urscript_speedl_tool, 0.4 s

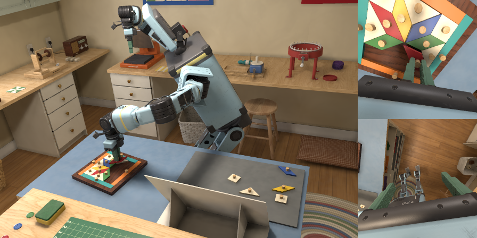R -326 523 1872, 0 100 0, -11 0 99, 110. L -380 908 1303, 1 100 0, 33 -1 94, 13. Base. Camera 971, -4 48 88, 100 8 0

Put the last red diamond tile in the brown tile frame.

speedl(in_tool([0.000, 0.000, 0.000, 0.00, 0.00, 0.00]), a=5) # right
rq_move(0) # right
speedl(in_tool([0.004, -0.001, 0.027, 0.00, 0.00, 0.02]), a=5) # left
rq_move(254) # left
set_base([0.000, 0.000, 0.000])
